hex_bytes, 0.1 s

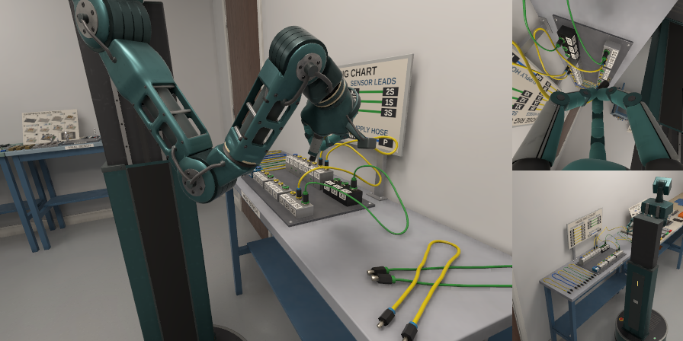R 126 126 557, -2 71 70, -100 0 -3, 2, tips 0 -10 151, 6 3 150, -10 6 151. Base. Camera 1230, -2 30 95, 100 6 0

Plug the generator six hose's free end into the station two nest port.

72D83C8D578B831797FFF800800800800800800800800800800800800
